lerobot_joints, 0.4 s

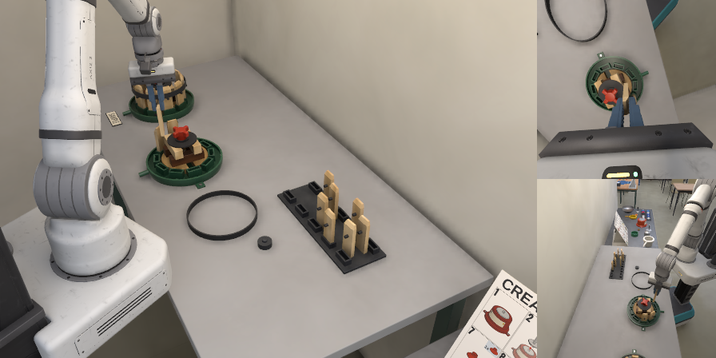R joints -32 24 111 0 46 -15, 471 259 212, 0 -1 -100, -75 67 0, 8. Torso joints 548. Base. Camera -313 -759 896, 62 51 -60, 62 -78 -2
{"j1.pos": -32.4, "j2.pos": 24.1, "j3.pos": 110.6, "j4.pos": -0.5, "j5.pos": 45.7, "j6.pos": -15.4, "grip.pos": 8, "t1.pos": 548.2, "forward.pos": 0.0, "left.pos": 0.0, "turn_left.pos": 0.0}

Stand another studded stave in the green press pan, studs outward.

{"j1.pos": -36.3, "j2.pos": 32.8, "j3.pos": 109.9, "j4.pos": -0.2, "j5.pos": 37.5, "j6.pos": -11.2, "grip.pos": 0, "t1.pos": 548.3, "forward.pos": 0.2, "left.pos": 0.0, "turn_left.pos": 0.0}
